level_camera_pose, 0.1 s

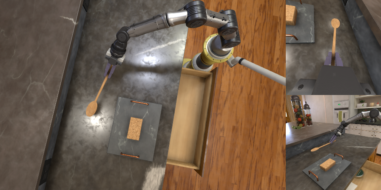R -174 942 224, -41 73 -55, -90 -20 40, 11. Camera 1945, 0 99 13, 100 0 0
R456736306459573445410480540011

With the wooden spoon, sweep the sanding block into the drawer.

R466730297456575451411468531000
